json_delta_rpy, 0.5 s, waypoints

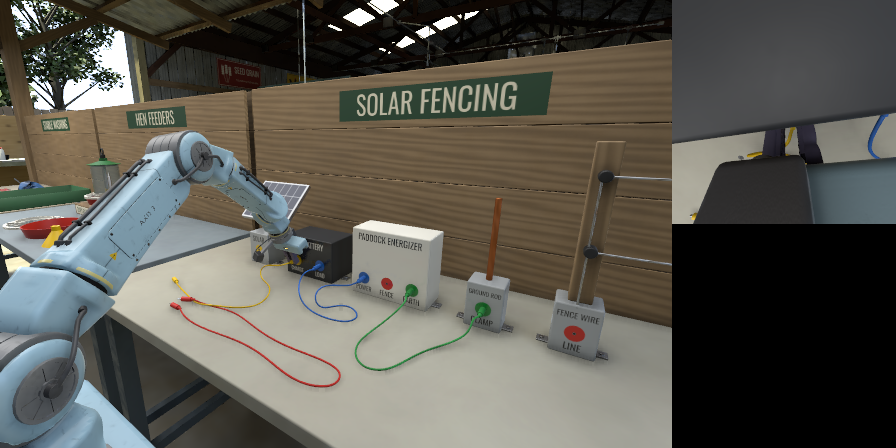R 739 192 59, 43 1 -90, 0 -100 -1, 11. Base. Camera 12 -487 427, 79 55 -25, 57 -82 0

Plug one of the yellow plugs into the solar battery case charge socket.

{"arm": {"rotation": {"roll": -0.3, "pitch": 0.0, "yaw": -0.2}, "grip": 0.37}, "base": {"forward": 0.0, "left": -0.3, "turn_left": 0.0}}
